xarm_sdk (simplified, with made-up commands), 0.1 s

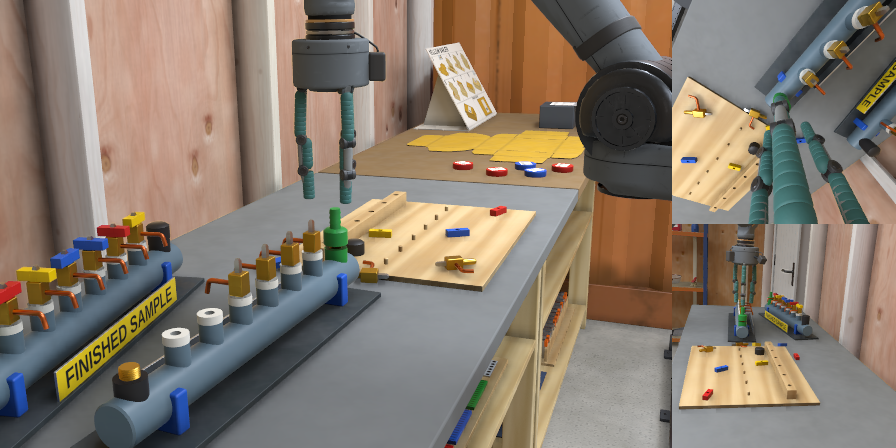R 601 -140 162, 0 0 -100, 14 99 0, 51. Base. Camera 179 806 397, 39 -88 -27, -92 -40 -2
arm.set_servo_cartesian([600.8, -139.7, 162.2, 179.9, 0.2, 171.9])
arm.set_gripper_position(339)
base.move(0.0, 0.0, 0.0)

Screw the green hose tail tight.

arm.set_servo_cartesian([600.7, -140.0, 162.7, 179.8, 0.1, 171.7])
